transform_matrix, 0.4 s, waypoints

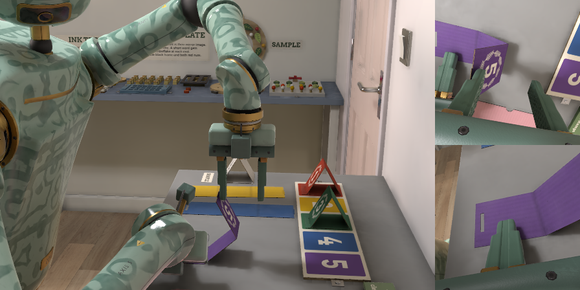R 421 -13 709, -2 83 -56, 100 2 0, 0. L 527 16 818, 1 0 -100, 100 0 1, 55. Base. Camera 583 -962 1200, -10 95 -29, 99 10 0
right matrix: -0.009 1.000 -0.017 0.421 0.562 0.019 0.827 -0.013 0.827 -0.002 -0.562 0.709; gripper: 0.000
left matrix: -0.001 1.000 0.007 0.527 1.000 0.001 0.001 0.016 0.001 0.007 -1.000 0.818; gripper: 0.055
base: 0.000 0.000 0.000

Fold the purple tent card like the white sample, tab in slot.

right matrix: -0.004 1.000 -0.019 0.421 0.572 0.018 0.820 -0.014 0.820 -0.007 -0.572 0.704
left matrix: -0.001 1.000 0.003 0.460 1.000 0.001 0.001 0.016 0.001 0.003 -1.000 0.805; gripper: 0.089
